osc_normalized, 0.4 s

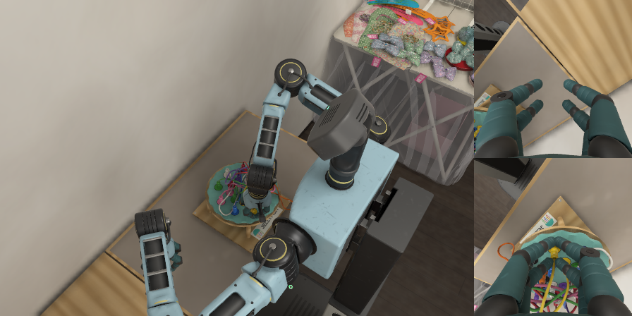R 275 9 160, 9 -8 -99, 71 71 0, 0, tips 19 -3 132, 19 8 133, -19 10 131, -19 -7 132. L 362 338 230, 0 0 -100, 68 73 0, 30, tips 18 23 131, 19 -23 131, -19 -23 131, -19 23 131. Base. Camera -99 628 1360, 36 -50 -79, -81 -59 0

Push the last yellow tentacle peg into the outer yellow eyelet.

[0.002, 0.000, 0.039, 0.000, 0.000, 0.000, 0.81, 0.000, -0.125, 0.012, 0.000, 0.118, 0.020, 0.000, 0.095, 0.021, 0.000, -0.124, 0.023, 0.000, 0.000, 0.000, 0.000, 0.000, 0.000, 0.47, 0.000, 0.000, 0.000, 0.000, 0.000, 0.000, 0.000, 0.000, 0.000, 0.000, 0.000, 0.000, 0.000, 0.000, 0.000]
